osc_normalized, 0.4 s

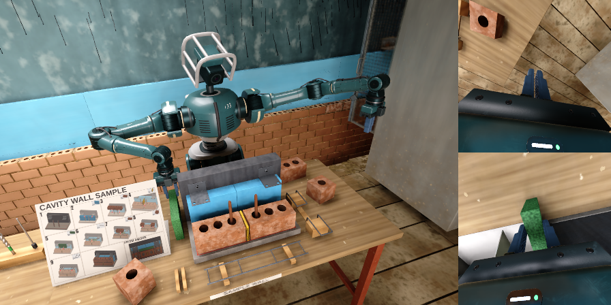R 321 -275 856, 0 1 -100, 0 100 1, 33. L 419 621 1045, -1 0 -100, -36 93 0, 5. Base. Camera 1222 -205 1555, -84 19 -51, 27 96 -7

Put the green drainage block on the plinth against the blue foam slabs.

[0.001, -0.001, 0.287, 0.000, 0.000, 0.000, 0.97, 0.000, 0.000, 0.000, 0.000, 0.000, 0.000, 0.87, 0.000, 0.000, 0.000]
